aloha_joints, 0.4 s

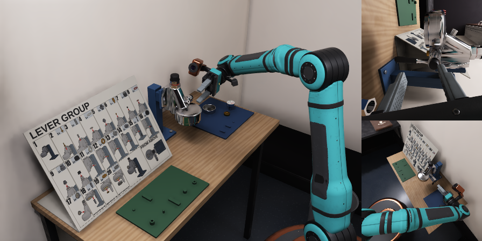R joints 7 13 103 67 107 -43, 683 127 156, -32 93 -20, -24 13 96, 51. Base. Camera -399 919 906, 70 -45 -55, -55 -84 -1
[0.115, 0.235, 1.793, 1.174, 1.865, -0.758, 0.47, 0.000, 0.000, 0.000]

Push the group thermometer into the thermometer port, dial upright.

[0.147, 0.163, 1.720, 0.628, 1.586, -0.648, 0.47, 0.000, 0.000, 0.000]
